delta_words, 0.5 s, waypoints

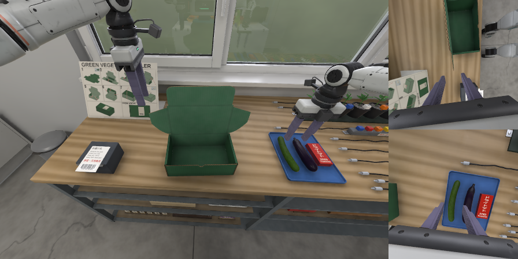R 414 430 384, 0 100 0, 100 0 -4, 58. L -179 271 428, 0 100 -1, 5 -1 -100, 50. Base. Head 0 45. Camera 542, 0 71 71, 100 0 0

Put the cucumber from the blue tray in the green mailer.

R left 1 tipaway 0 L right 2 up 2 away 4 tipaway 1 cw 2 B500500500 E501500
